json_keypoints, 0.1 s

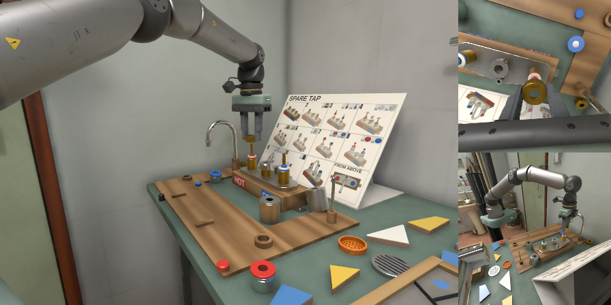R 739 35 154, 0 1 -100, 13 99 1, 36. Base. Camera 76 -345 285, 80 56 -23, 56 -82 -4
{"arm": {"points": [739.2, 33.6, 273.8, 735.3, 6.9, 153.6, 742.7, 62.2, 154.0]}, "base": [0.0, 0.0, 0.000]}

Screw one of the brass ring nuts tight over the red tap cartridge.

{"arm": {"points": [739.8, 35.1, 272.2, 736.7, 13.3, 152.0, 742.9, 59.0, 152.4]}, "base": [-0.1, -0.2, 0.000]}
